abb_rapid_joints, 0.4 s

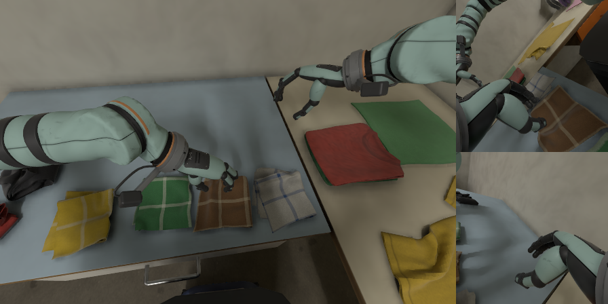R joints 139 89 -124 118 134 -25 10, 527 -170 298, -5 38 -92, 82 54 17, 43, tips 13 11 104, 18 67 105, 3 67 105. L joints 85 56 -61 129 104 -59 13, 389 -6 213, 0 -13 -99, 3 99 -13, 30, tips 12 -18 104, 18 -60 105, 3 -60 106. Torso joints 127. Base. Head -5 38. Camera 228 -9 566, 57 -7 -82, -8 -100 2
T_ROB_R: MoveAbsJ [139.3,88.8,-124.3,118.2,134.1,-25.2,9.7], vmax, fine, tool0;
T_ROB_R: g_MoveTo 43.1;
T_ROB_R: Set_thumb [12.6,11.5,104.4];
T_ROB_R: Set_index [18.2,67.4,105.3];
T_ROB_R: Set_middle [2.9,67.0,105.2];
T_ROB_L: MoveAbsJ [84.7,55.9,-60.9,128.6,103.9,-59.5,13.1], vmax, fine, tool0;
T_ROB_L: g_MoveTo 29.8;
T_ROB_L: Set_thumb [12.4,-18.0,104.4];
T_ROB_L: Set_index [17.9,-60.3,105.2];
T_ROB_L: Set_middle [3.0,-60.5,105.5];
Set_torso [127.1];
Set_base [0.0,0.0,0.0];
Set_head [-5.0,38.1];

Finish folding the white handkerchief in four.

T_ROB_R: MoveAbsJ [142.8,87.7,-128.3,119.7,128.8,-23.7,15.0], vmax, fine, tool0;
T_ROB_R: g_MoveTo 43.5;
T_ROB_R: Set_thumb [12.7,11.4,104.4];
T_ROB_R: Set_index [18.1,66.9,105.3];
T_ROB_R: Set_middle [3.0,66.9,105.2];
T_ROB_L: MoveAbsJ [84.2,57.3,-60.2,129.3,104.2,-58.9,13.2], vmax, fine, tool0;
T_ROB_L: Set_thumb [12.5,-17.8,104.5];
T_ROB_L: Set_index [17.9,-59.8,105.2];
T_ROB_L: Set_middle [3.1,-59.9,105.5];
Set_base [-0.1,-0.1,0.0];
